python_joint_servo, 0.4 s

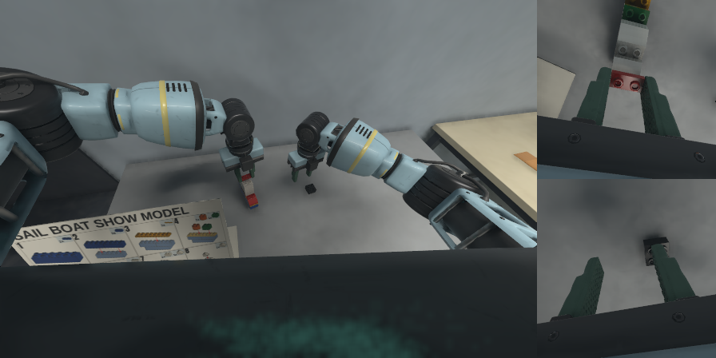R joints 79 24 -69 80 63 -93 28, 532 -138 81, -1 0 -100, 40 -92 0, 50. L joints 113 17 -111 90 95 -71 95, 487 57 149, 0 0 -100, 40 -92 0, 31. Torso joints 472. Base. Head -2 54. Camera 142 -3 603, 59 -2 -81, -4 -100 0
right.servo_j([1.371, 0.415, -1.211, 1.404, 1.097, -1.625, 0.486])
right.gripper.move(0.050)
left.servo_j([1.978, 0.301, -1.932, 1.577, 1.666, -1.238, 1.651])
left.gripper.move(0.031)
torso.move(0.472)
base.move(0.000, 0.000, 0.000)
head.move(-0.036, 0.942)

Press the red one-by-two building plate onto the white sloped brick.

left.servo_j([1.973, 0.300, -1.933, 1.590, 1.665, -1.237, 1.664])
left.gripper.move(0.000)
head.move(-0.034, 0.942)
